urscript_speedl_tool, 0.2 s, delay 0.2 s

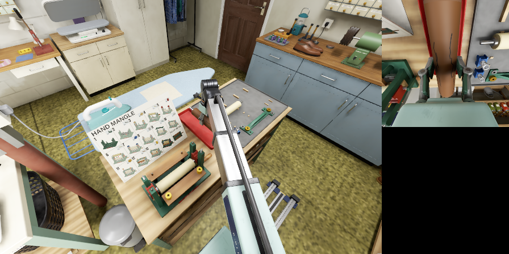R 83 660 602, 0 100 0, 77 0 64, 46. Base. Head 50 50. Camera 778, 0 77 64, 100 0 0

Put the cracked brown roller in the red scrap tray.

speedl(in_tool([0.000, 0.004, 0.026, 0.01, 0.01, 0.01]), a=5)
rq_move(203)
set_base([0.000, 0.000, 0.00])
set_head([0.00, 0.00])
